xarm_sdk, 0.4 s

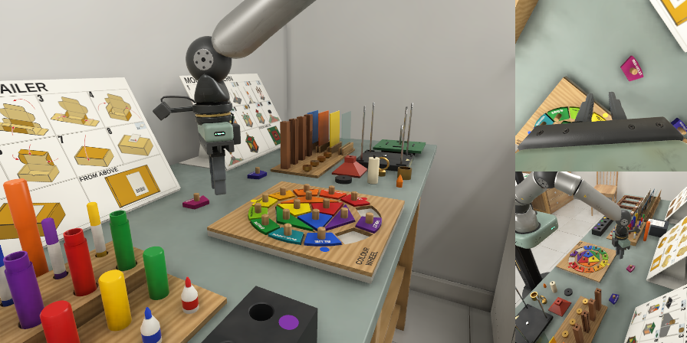R 649 40 843, -1 0 -100, 74 -67 -1, 28. Base. Camera 284 486 1040, 50 -81 -29, -85 -52 -3
arm.set_servo_cartesian([649.1, 40.1, 842.8, -179.6, 0.0, 47.8])
arm.set_gripper_position(215)
base.move(0.0, 0.0, 0.0)

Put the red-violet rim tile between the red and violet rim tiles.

arm.set_servo_cartesian([717.3, 21.2, 835.7, -179.8, -0.1, 42.2])
base.move(-0.1, -0.1, 0.0)
